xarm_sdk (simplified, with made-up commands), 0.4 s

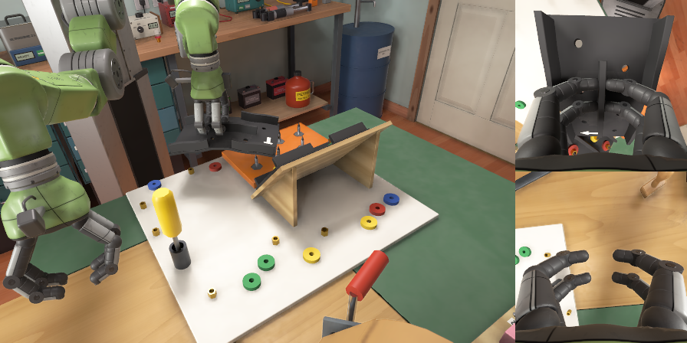R 294 -594 149, 24 -24 -94, -71 -70 0, 30, tips 18 -23 131, 18 23 130, -18 23 130, -18 -23 130. L 294 -151 136, -1 -1 -100, -21 98 -1, 6, tips 18 12 130, 18 -10 130, -18 -10 130, -18 12 130. Base. Camera 636 -791 529, -29 76 -59, 95 31 -7
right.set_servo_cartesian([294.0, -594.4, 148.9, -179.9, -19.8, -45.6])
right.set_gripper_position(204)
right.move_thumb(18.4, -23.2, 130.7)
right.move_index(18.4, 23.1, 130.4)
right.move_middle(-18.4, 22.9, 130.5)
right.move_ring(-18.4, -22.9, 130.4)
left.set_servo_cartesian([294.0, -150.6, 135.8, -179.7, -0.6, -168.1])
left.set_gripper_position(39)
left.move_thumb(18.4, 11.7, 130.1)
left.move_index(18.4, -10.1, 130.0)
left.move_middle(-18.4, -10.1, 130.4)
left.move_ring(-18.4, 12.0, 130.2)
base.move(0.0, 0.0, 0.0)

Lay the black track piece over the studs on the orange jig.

right.set_servo_cartesian([294.1, -594.7, 148.7, -180.0, -19.7, -45.6])
right.set_gripper_position(207)
right.move_thumb(18.4, -23.3, 130.7)
right.move_index(18.4, 22.8, 130.1)
right.move_middle(-18.4, 22.8, 130.5)
right.move_ring(-18.4, -23.0, 130.3)
left.set_servo_cartesian([339.8, -106.0, 129.4, -179.8, -0.2, -151.0])
left.set_gripper_position(0)
left.move_thumb(18.4, -2.2, 120.2)
left.move_index(18.4, 11.3, 114.0)
left.move_middle(-18.4, 11.3, 114.1)
left.move_ring(-18.4, -11.5, 113.9)
base.move(0.1, -0.1, 0.0)
